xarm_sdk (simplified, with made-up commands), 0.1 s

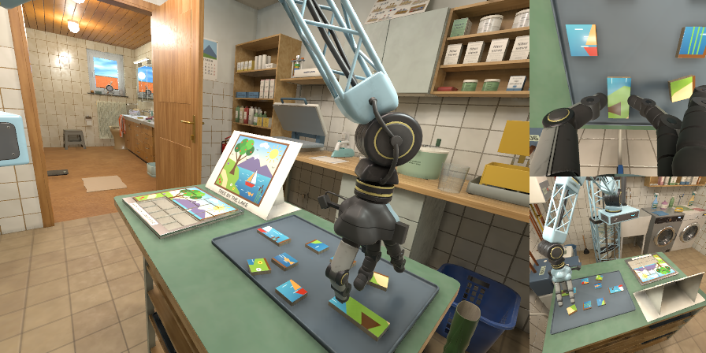R 465 -614 62, 0 1 -100, 93 -36 -1, 33, tips 0 -29 176, 30 121 160, 0 27 178, -30 125 157. Base. Camera 29 -651 363, 84 48 -26, 51 -86 8
arm.set_servo_cartesian([464.8, -613.6, 61.6, -179.5, -0.6, 69.0])
arm.set_gripper_position(184)
arm.move_thumb(0.0, -29.2, 175.6)
arm.move_index(30.3, 121.3, 160.0)
arm.move_middle(0.0, 27.0, 178.2)
arm.move_ring(-30.3, 124.6, 156.7)
base.move(0.0, 0.0, 0.0)

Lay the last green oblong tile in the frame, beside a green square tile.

arm.set_servo_cartesian([462.8, -631.7, 56.3, -179.8, -0.2, 71.0])
arm.set_gripper_position(186)
arm.move_index(30.3, 125.8, 155.6)
arm.move_middle(0.0, 26.8, 177.8)
arm.move_ring(-30.3, 124.7, 156.7)
base.move(0.2, 0.0, 0.0)
